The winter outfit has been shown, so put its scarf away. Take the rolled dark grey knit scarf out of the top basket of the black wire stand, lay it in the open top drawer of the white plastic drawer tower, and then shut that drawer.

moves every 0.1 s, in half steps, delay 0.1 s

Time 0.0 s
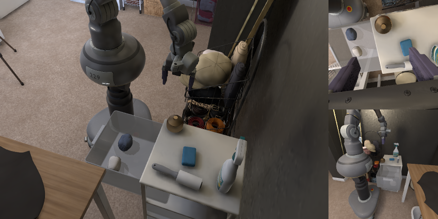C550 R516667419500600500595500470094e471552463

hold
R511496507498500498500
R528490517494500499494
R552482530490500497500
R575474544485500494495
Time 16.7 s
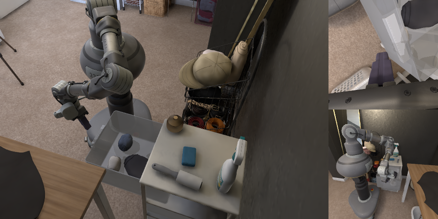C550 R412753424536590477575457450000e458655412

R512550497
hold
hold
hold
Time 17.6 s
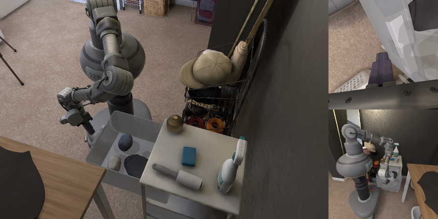C550 R416759422536590477576457450000e462657414

R588500474e574462518
R607498468e581452523
R623498464e586442527
R630498461e586442533
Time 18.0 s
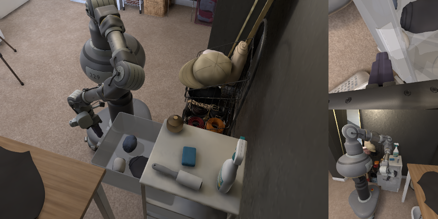C550 R431759417534591476576458451000e475650417

R634498461e583442537
R634498459e577444540
R634498461e569446541
R634498461e561448539
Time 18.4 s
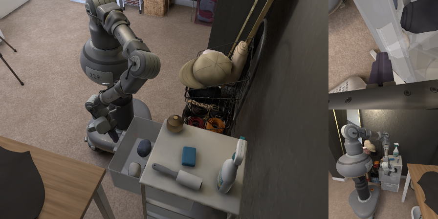C550 R452759410534591477576459451000e488640423

R628496461e553456538
R621496464e544462535
R601496470e533470528
R580496477e525476521
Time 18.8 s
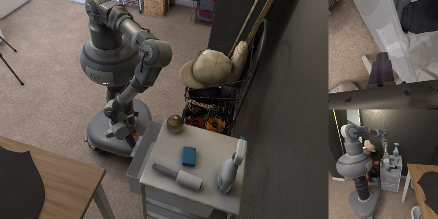C550 R473759403534591477576459451000e497633429

R555496484e516486514
R535498490
R523498493
R517498494
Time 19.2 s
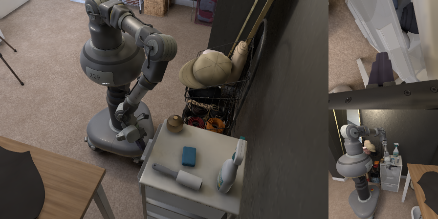C550 R481759401534591477576458451000e499631431

R514498496
R512498497
R510498497
R508498497
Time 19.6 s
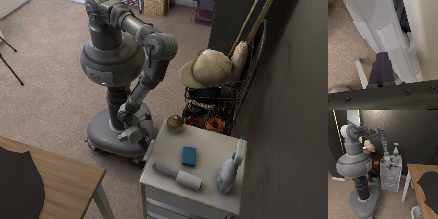C550 R484759400535591477576458451000e499631431

R508498499
R508498499
R508498499
R506500499
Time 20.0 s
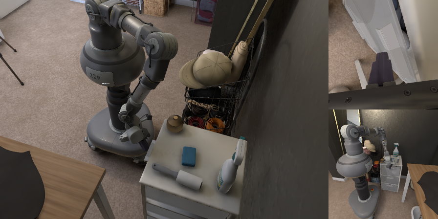C550 R485759399535591476576458451000e499630431

R504500500
hold
hold
R479494506500500498511
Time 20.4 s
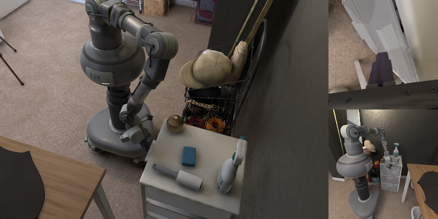C550 R485759399535591476576458451000e499630431

R455484513500500500540e491498491
R428464522500500500540e486488483
R414446526500500500540
R410428526500500500540e473460477
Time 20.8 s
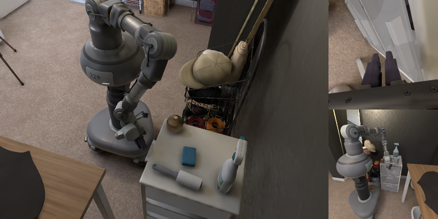C550 R476754402535591476576458451034e497629429

R416418526500500500540e476450481
R430422522502500500540e478450484
R444434518502500500520e483454488
R465458512
